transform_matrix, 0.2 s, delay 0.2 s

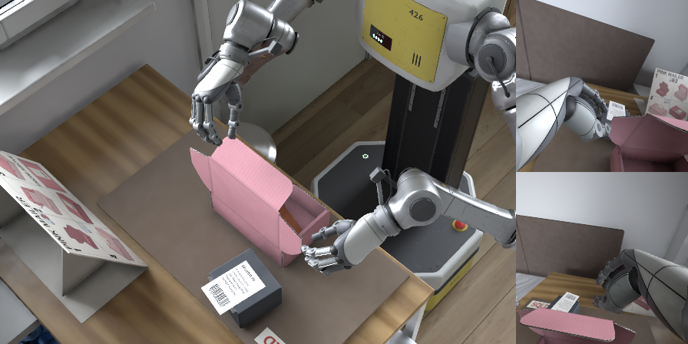R 620 -55 337, 33 46 -82, 95 -16 28, 22, tips 15 32 134, 24 70 135, 6 70 136, -11 70 131. L 622 194 203, 27 -72 -64, -95 -31 -5, 22, tips 15 -31 134, 25 -70 135, 6 -69 136, -11 -71 131. Base. Camera 1228 713 1591, -39 -43 -82, -70 71 -4
right matrix: -0.002 0.945 0.326 0.620 0.871 -0.158 0.465 -0.055 0.491 0.285 -0.823 0.337; gripper: 0.022; thumb: 0.015 0.032 0.134; index: 0.024 0.070 0.135; middle: 0.006 0.070 0.136; ring: -0.011 0.070 0.131
left matrix: 0.162 -0.950 0.265 0.622 -0.618 -0.307 -0.723 0.194 0.769 -0.047 -0.638 0.203; gripper: 0.022; thumb: 0.015 -0.031 0.134; index: 0.025 -0.070 0.135; middle: 0.006 -0.069 0.136; ring: -0.011 -0.071 0.131
base: 0.000 0.000 0.000

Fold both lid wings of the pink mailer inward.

right matrix: 0.098 0.965 0.244 0.622 0.754 -0.232 0.614 -0.141 0.649 0.124 -0.750 0.267; gripper: 0.023; thumb: 0.016 0.032 0.134; index: 0.025 0.071 0.135; middle: 0.006 0.070 0.135; ring: -0.011 0.069 0.131
left middle: 0.007 -0.069 0.135
